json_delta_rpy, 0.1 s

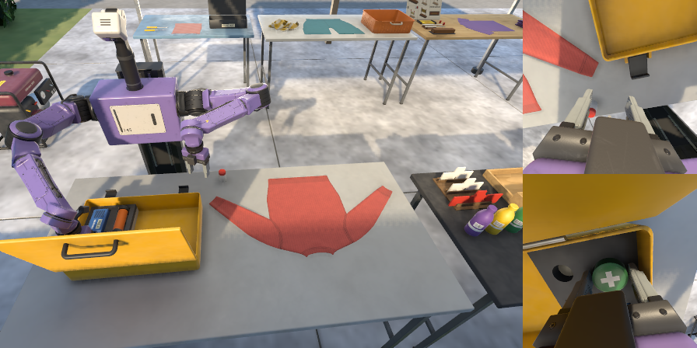R 623 -162 69, 0 0 -100, -4 -100 0, 67. L 353 241 162, 0 0 -100, -42 -91 0, 62. Base. Camera 1239 351 999, -70 12 -70, 14 99 3

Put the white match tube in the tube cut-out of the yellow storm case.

{"right": {"position": {"x": 0.0, "y": -0.5, "z": 10.9}}}
